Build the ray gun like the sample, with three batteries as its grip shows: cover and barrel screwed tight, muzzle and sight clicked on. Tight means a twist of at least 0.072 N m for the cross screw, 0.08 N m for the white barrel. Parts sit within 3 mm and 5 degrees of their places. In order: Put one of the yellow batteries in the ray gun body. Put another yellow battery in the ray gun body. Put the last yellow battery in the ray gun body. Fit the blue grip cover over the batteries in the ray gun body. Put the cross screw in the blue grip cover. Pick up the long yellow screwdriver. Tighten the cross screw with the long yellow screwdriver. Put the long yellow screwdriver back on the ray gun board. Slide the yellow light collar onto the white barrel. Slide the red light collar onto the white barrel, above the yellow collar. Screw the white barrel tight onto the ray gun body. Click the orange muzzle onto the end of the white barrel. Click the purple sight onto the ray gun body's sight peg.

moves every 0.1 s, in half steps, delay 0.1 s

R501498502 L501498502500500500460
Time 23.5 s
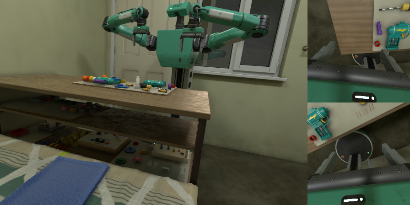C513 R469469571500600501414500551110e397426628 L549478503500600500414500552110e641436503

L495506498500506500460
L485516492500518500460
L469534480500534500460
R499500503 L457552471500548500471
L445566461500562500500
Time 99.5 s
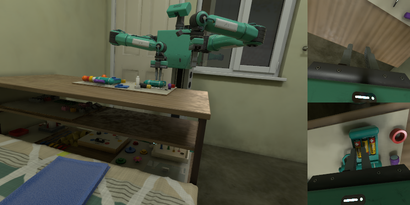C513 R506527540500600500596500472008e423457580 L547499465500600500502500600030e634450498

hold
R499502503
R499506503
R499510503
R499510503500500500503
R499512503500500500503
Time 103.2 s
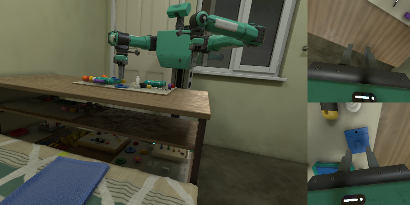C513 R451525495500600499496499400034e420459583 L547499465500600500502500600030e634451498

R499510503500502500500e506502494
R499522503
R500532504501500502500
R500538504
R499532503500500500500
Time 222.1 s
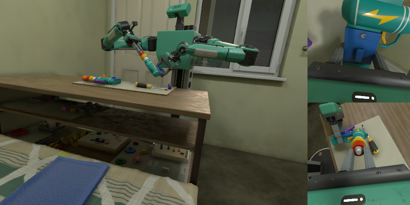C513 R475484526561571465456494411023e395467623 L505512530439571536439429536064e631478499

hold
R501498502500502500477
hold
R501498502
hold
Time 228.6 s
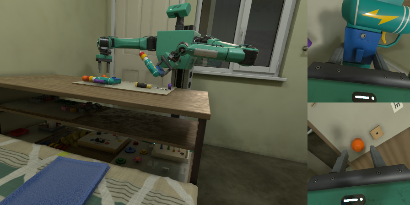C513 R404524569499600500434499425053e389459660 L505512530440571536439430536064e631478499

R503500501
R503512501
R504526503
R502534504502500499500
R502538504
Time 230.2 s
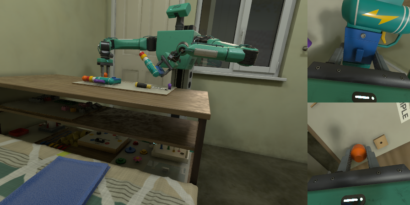C513 R409527566503600494449497414034e389460659 L505512530440571536439430536064e631478499

R574426456475426486500e500492482
R576424455475422486500e499490473
R577426457475422486500
R577426457473422487500
R576426460469424489500
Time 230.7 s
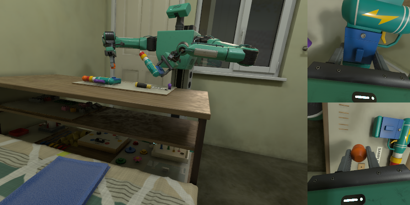C513 R428508554524595481513478403034e389458652 L505512530440571536439430536064e631478499

R577424457461428496500
R576424455454432499500e501496468
R574426456450434499500
R575424458448432500500
R575422458448434500500
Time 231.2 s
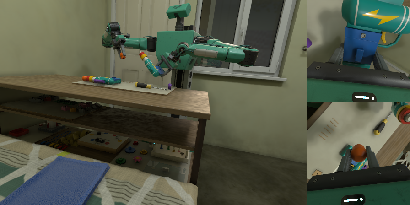C513 R448488542543584468564447445034e390458643 L505512530439571536439429536064e631478499

R576426460451436501500
R574444461455442501500e512512442
R571466463464452501500e514512441
R551492473479474500500
R533512485
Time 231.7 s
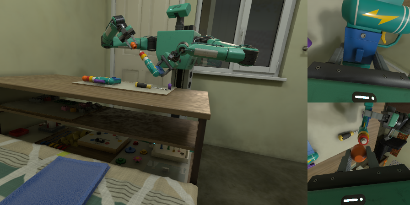C513 R467474531560572464578438506034e392461629 L505512530439571536439429536064e631478499

R515512494497500499500
hold
hold
hold
hold
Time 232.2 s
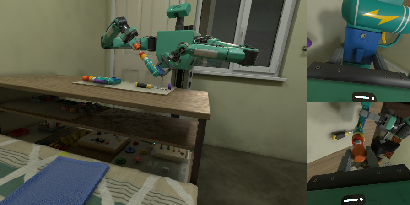C513 R469476529561571463578438508034e393462628 L505512530439571536439429536064e631478499

hold
R497498504
hold
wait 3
R504502500500498500500
R506506499
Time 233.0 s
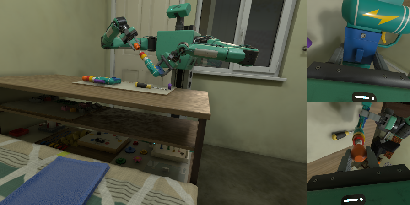C513 R469476530561571464578438508034e393462628 L505512530439571536439429536064e631478499

R509508500
R509506500502500499500
R509506500
R508508498502498499500
R508508498
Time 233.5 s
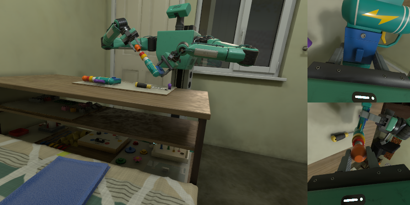C513 R471479529561571465577437508034e393463626 L505512530439571536439429536064e631478499

R508508498
R509506500
R509506500
R506506499
R506506499
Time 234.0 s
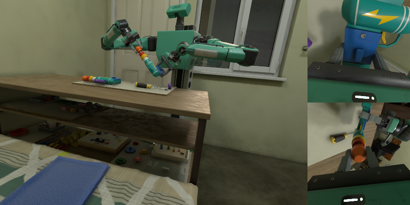C513 R473481528562571465577437508034e394464625 L505512530439571536439429536064e631478499

R506506499
R508506498
R508506498
R508504498 L501496502499500503500
R506504499
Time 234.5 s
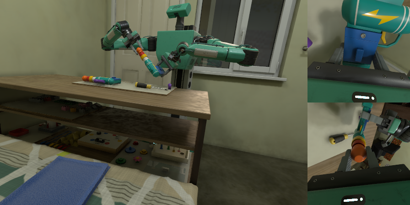C513 R474483527562571465577437508034e394465624 L505512530439571536438429535064e631478499

R499498503 L501496502498500501500
hold
hold
hold
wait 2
R504498503
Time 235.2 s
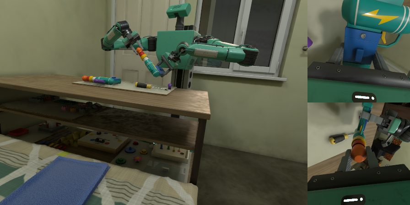C513 R474483527562571465577437508034e394465624 L505512530440571536438430535064e631478499

R505500502
R506504499
R508508498
R511508499 L499496503
R512510498
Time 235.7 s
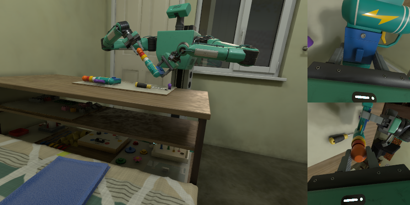C513 R475484526561571465577437508034e395466623 L506513530440571536438430534064e631478499

R512512498
R515512499
R517514498
R519516497
R519518497
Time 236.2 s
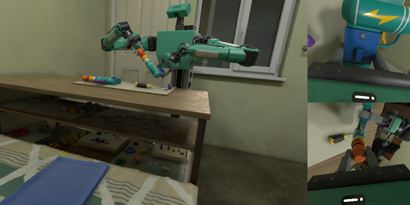C513 R476485525562570465577437509035e395467622 L507513529439571536437430533064e632478500

R520518499
R521520498
R524522499
R499498503500500500500 L501496502498500501500
R500496504
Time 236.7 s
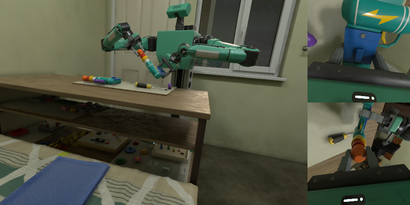C513 R476485525562570465577437509035e395467622 L507514529439571536437430532064e633478500

R499498503
hold
hold
hold
R501498502501500502518
hold
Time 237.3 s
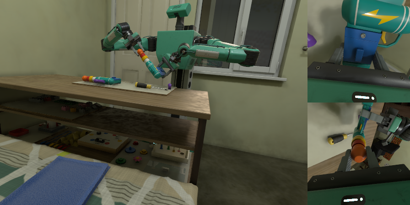C513 R476485525562570465577436509045e395467622 L507514529439571536437430533064e633478500

R501498502
hold
R499496503
R490486507
R481474515
R467460522
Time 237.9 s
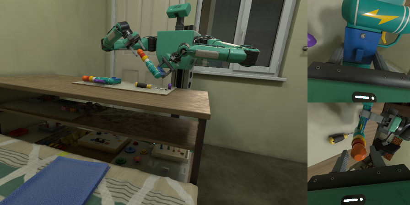C513 R474483526562570465577437509052e395466623 L507514529439571535437430533064e633478500

R459454526 L503498501499502503500
R465458523 L512498489494508506500
R477470517500500500485 L526496473487514509500
R502492504502500504500e500484496 L546496451478524514500
R524516494505500509500e506486477 L561496431471534518500
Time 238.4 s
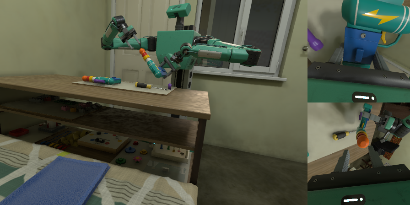C513 R467475530561571465578437508037e393462628 L512514524439571536445430546064e639477502

R549540485508502516500 L574496418464542521500
R567556481512502523500 L583494409459548524500
R580566476517502527500 L586496407457550525500
R590572473518502529500 L587496404457550525500
R591574472517502532500e563480385 L585496405457550525500e519496515
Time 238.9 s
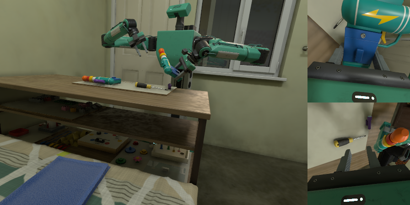C513 R485490524544586474589454500037e401459608 L534513499440571536488447584064e654474511

R590574473517502532500e575480385 L585496408457550525500e525488516
R592576474517502532500e590484384 L585494405456550528500e518490513
R591574475516502530500e600490390 L585494408458548527500e512494510
R589574475518502529500e610496396 L574496418460544523500e501504502
R586570475518502529500 L563496430466538518500e496502497
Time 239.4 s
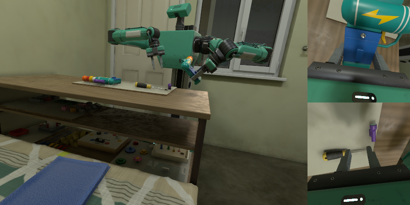C513 R509510516518598490598481493037e425455578 L556513474439571537537484592064e660472515

R581566477515502528500 L547496448473530514500
R568558482512500523500 L530496466482520509500
R544544490508500516500 L513496486491510505500
R522532495505500509500
R506516499
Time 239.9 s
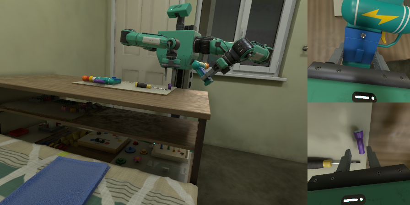C513 R524525511499600501600501492037e448458564 L563513466440571536552500585064e659472515

L497496504502500499500
R499498503
hold
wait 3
L497494504
hold
